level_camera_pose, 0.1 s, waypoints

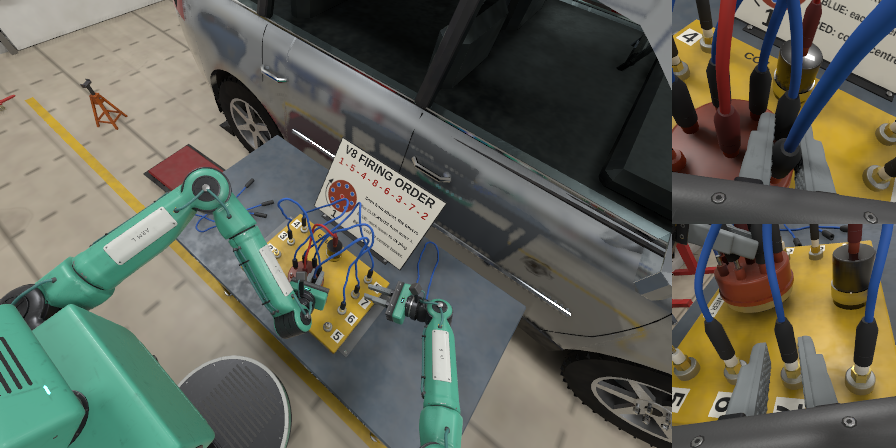R 156 902 314, -85 33 42, 44 -1 90, 22. L -8 877 358, 27 52 81, 95 0 -31, 15. Base. Camera 1023, 5 85 53, 100 -6 0
R539725328415533542544499590022 L498719340527552581595500469015 B500500500

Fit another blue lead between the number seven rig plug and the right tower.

R543715326412520544544499590022 L498719341527551581595500469000
